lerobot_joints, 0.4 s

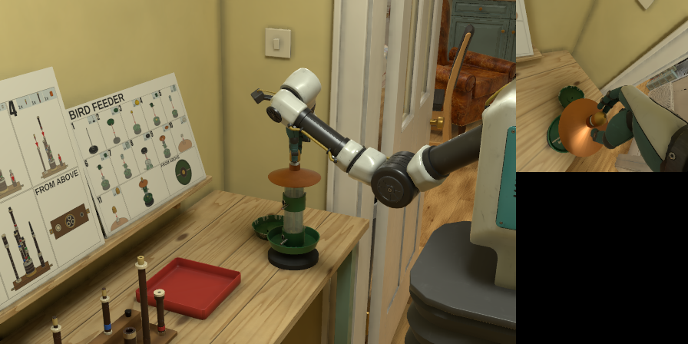R joints 46 13 73 -23 -99 54, 575 -425 1056, 0 0 -100, 36 -93 0, 40, tips 15 20 124, 23 75 125, 7 74 125, -10 41 60, -22 40 54. Torso joints 416. Base. Camera -52 1034 1623, 42 -83 -36, -89 -45 0
{"j1.pos": 45.8, "j2.pos": 12.8, "j3.pos": 72.9, "j4.pos": -23.1, "j5.pos": -99.0, "j6.pos": 53.7, "grip.pos": 41, "thumb_x.pos": 14.8, "thumb_y.pos": 19.8, "thumb_z.pos": 123.9, "index_x.pos": 23.5, "index_y.pos": 75.0, "index_z.pos": 125.3, "middle_x.pos": 6.6, "middle_y.pos": 73.6, "middle_z.pos": 124.9, "ring_x.pos": -9.9, "ring_y.pos": 41.0, "ring_z.pos": 60.2, "little_x.pos": -22.0, "little_y.pos": 40.0, "little_z.pos": 54.4, "t1.pos": 416.0, "forward.pos": 0.0, "left.pos": 0.0, "turn_left.pos": 0.0}

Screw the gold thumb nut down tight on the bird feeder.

{"j1.pos": 37.4, "j2.pos": 26.1, "j3.pos": 88.4, "j4.pos": 15.3, "j5.pos": -89.8, "j6.pos": 14.5, "grip.pos": 41, "thumb_x.pos": 14.6, "thumb_y.pos": 20.0, "thumb_z.pos": 123.9, "index_x.pos": 23.4, "index_y.pos": 73.8, "index_z.pos": 125.3, "middle_x.pos": 6.6, "middle_y.pos": 74.0, "middle_z.pos": 124.9, "ring_x.pos": -9.9, "ring_y.pos": 40.2, "ring_z.pos": 65.8, "little_x.pos": -21.3, "little_y.pos": 39.5, "little_z.pos": 59.6, "t1.pos": 416.1, "forward.pos": 0.0, "left.pos": -0.1, "turn_left.pos": 0.0}
